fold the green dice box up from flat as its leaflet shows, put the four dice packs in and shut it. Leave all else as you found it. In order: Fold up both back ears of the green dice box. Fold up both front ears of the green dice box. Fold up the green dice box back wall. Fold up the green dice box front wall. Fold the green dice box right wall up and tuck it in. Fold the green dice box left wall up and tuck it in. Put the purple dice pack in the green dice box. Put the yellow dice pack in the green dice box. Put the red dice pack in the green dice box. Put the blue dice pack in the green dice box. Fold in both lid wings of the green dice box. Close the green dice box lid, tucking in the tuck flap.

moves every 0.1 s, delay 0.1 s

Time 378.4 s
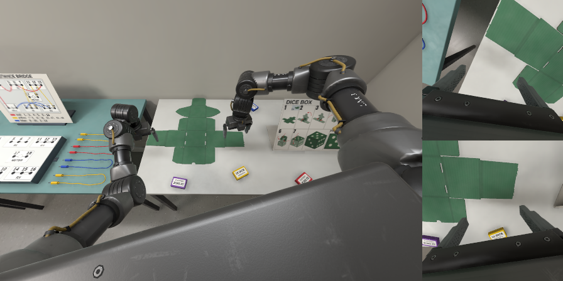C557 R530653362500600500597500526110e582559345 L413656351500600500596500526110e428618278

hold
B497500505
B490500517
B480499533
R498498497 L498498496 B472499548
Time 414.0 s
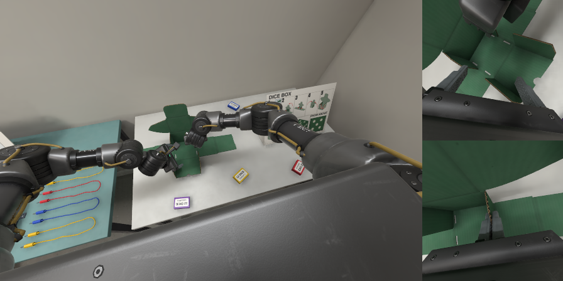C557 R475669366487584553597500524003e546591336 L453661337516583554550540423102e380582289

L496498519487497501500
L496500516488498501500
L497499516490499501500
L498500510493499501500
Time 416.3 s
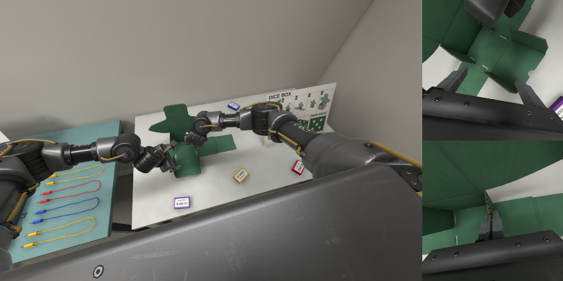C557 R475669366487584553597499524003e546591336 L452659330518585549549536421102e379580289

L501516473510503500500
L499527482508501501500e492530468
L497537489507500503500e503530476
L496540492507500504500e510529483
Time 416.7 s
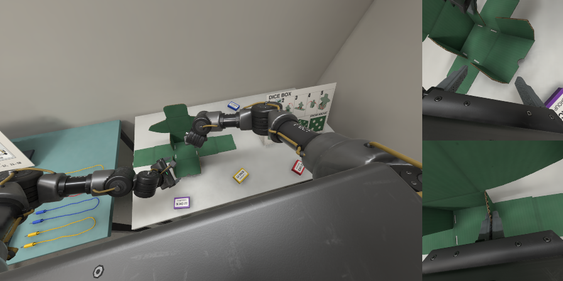C557 R475669366487584553597499524003e546591336 L452667319519578559547546425102e372592274

L497527496
L499510499
hold
hold
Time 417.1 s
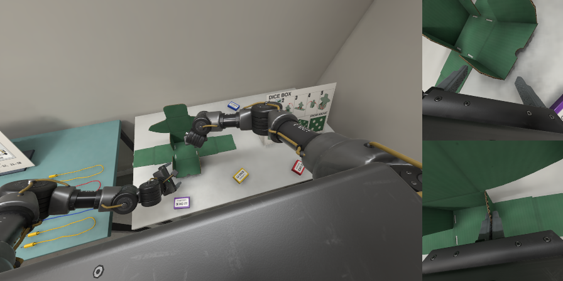C557 R475669366487584553597499524003e546591336 L451676317516576563545551427102e374599269

hold
L499501507
L497501514
L497501517499500499500
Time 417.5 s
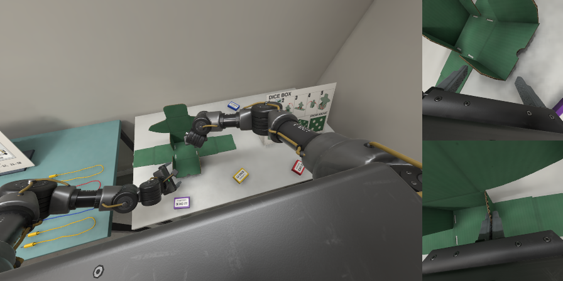C557 R475669366487584553597499524003e546591336 L450677319516576563545551427102e375599270

L497499516
L498491513499500499500
L500482510499500499500
L503475514498500499500e498484513
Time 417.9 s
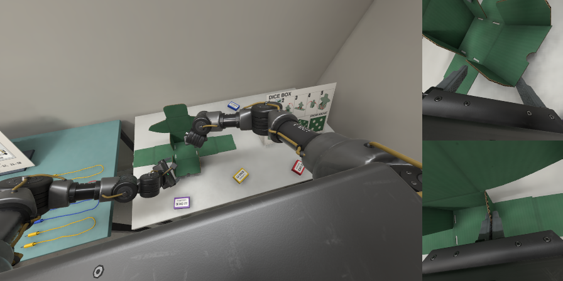C557 R475669366487584553597499524003e546591336 L449674325517576562546550426102e374597271

L506472520497500499500e502481519
L507472526495499499500e509480526
L505477529492498500500e515479531
L500482532488497500500e520477534
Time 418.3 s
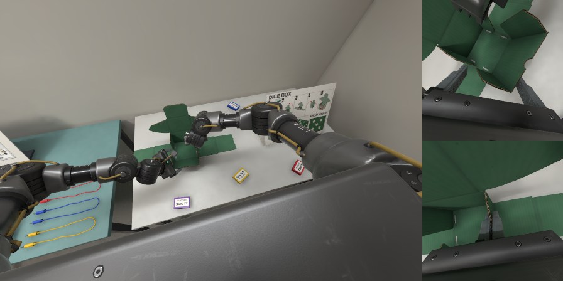C557 R475669366487584553597499524003e546591336 L452663333518579558546545424102e374590278

L497487531485496501500e522476533
L496493526486496501500e522480528
L496497521487497501500
L496499517488497501500
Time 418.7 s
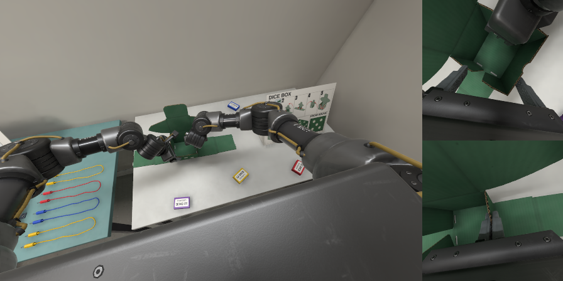C557 R475669366487584553597499524003e546591336 L450659344515589543549530419102e382581291

L497499516490498501500
L499499511494499501500
hold
L500499503500499500500
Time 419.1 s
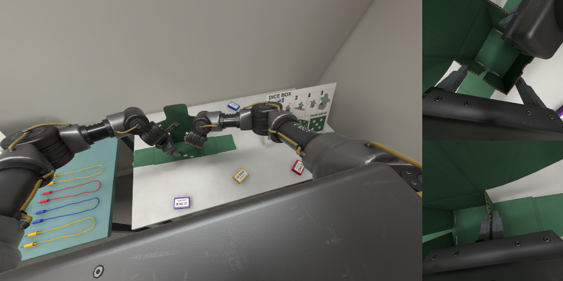C557 R475669366487584553597500524003e546591336 L449659348513594531550521416103e388577297

hold
hold
L500502503496499498500
L500504504491499496500
L500504505489500495500
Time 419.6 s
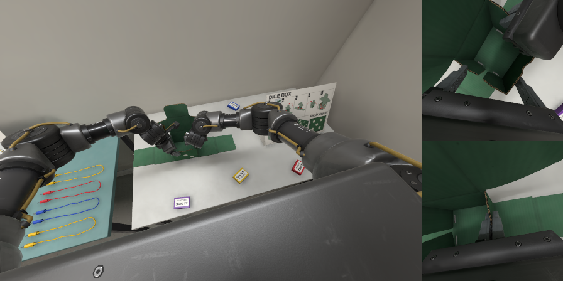C557 R475669366487584553597500524003e546591336 L449659349514595529551518416103e390577298

L500504506490500495500
R500505499 L500505504494499497500
L500506503
hold
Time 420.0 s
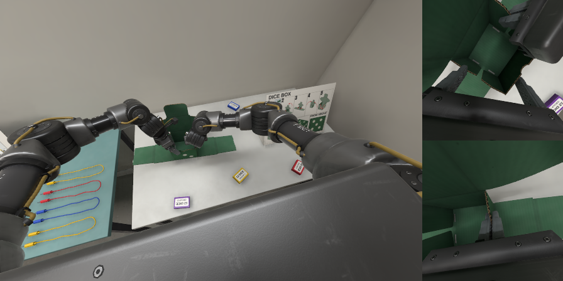C557 R475669366488584553597499524003e545591336 L449660350518597517551505414103e392575301

hold
R500502499499499500516
R500497498500500500500
R500478495503503503500e505497503
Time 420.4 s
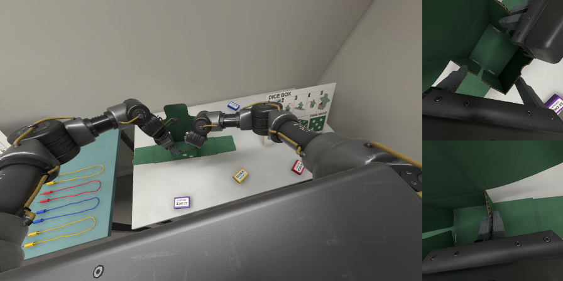C557 R475669366487584553597499524012e546591336 L449659350518597517551505414102e392575300

R501461492506506507500e509502500
R503460493506506507500e511511495
R506473496504504506500e512518490
R516487502502503505500e525518491
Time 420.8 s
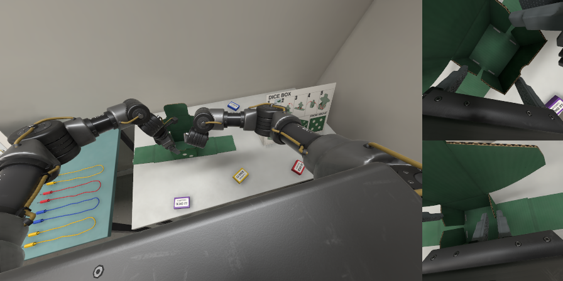C557 R476655362484579559598506518019e549593335 L449660351518597517552506415102e392575300

R528496506500502505500e542515492 L500506499498500499497
R541501509498501506500 L500506500
R549505510497500507482 L500507501498502499500
R553509511496499505500 L500507502497503499500
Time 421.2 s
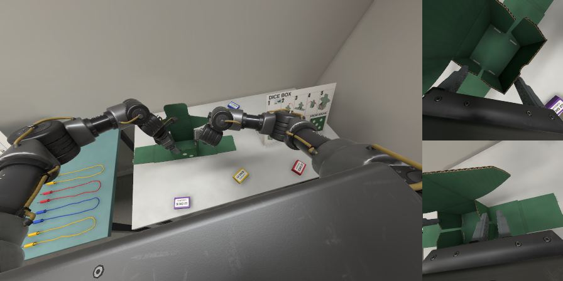C557 R489653364479578559598514516019e565598332 L449660351519597518552506415099e393575300

R551513511495499503500
R549518513495499500500e549487492 L500507502498502500500
R547522513495499497500e539488492
R547524514495499496500e532490491 L500507500498501499500
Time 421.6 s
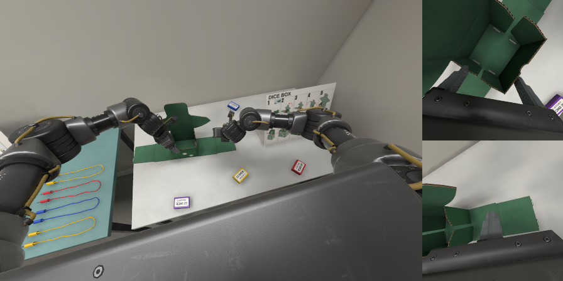C557 R510659369476581554597518516000e590592330 L448659352519597517549506413099e393575301

R547525513494499495500
R546527512494499495500
R543529509493499494500
R534537501491499492500
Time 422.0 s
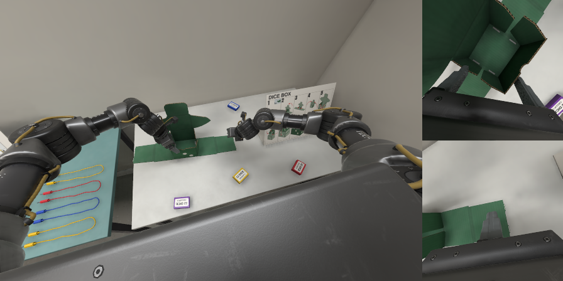C557 R530669374482586547598512516000e602589326 L449660352519597517549506413099e393575300

R523540494490499491500e489507502
R511528493493499493500
R503510498
R500502500
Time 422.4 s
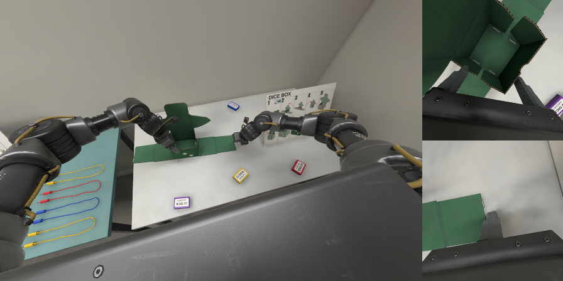C557 R538682372490592537599504517000e600591326 L449660352519597517549506413099e393575300

hold
hold
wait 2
R500501503
hold
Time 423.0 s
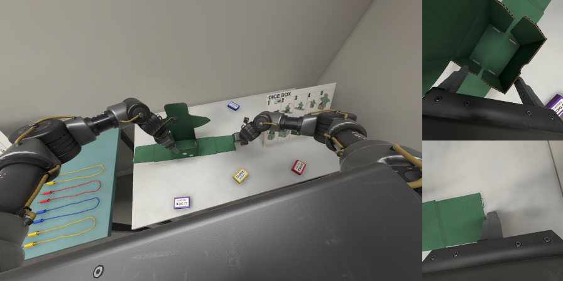C557 R539682372490592537599504516000e600591326 L449660352519597517549506413099e393575300

hold
hold
R503478502500501500500 L500506500498500499506
R505457502 L500506501
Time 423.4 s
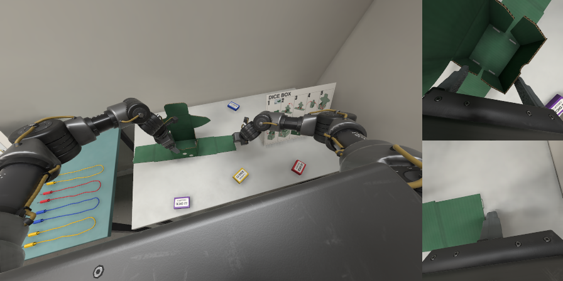C557 R539682372490592537599504516000e600591326 L449660352519597517549506413099e393575300

R496453500500501501500 L501505502
R481463496500501502500e495485512
R463479492500501504500e481496513
R450493488500501505500e471507511
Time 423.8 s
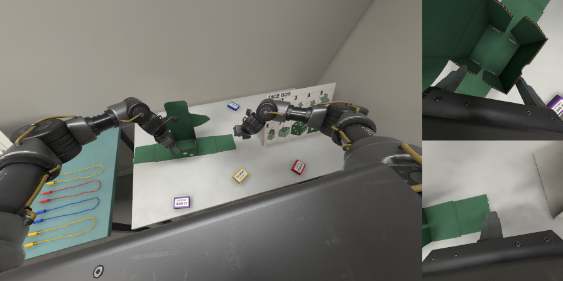C557 R536665371489592538599506515000e602584329 L449659352519597517549506413105e393575301

R446500486500500505500e466513509
R445501486500500505500e464514508
R445501486501500506500e463514506
R445501486501500506500
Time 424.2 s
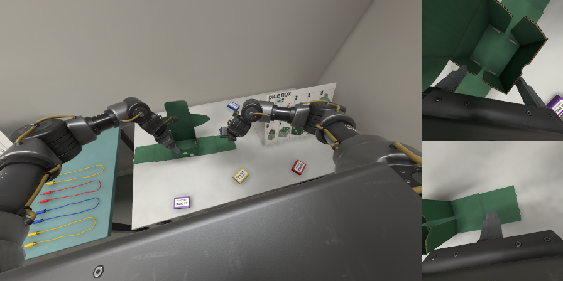C557 R515663365482591538598513514000e589588333 L449659352519597517549506413105e393575301

R445502486500500505500
R446502488500500504500
R451502491e459508501
R458502494500500501500e462504501
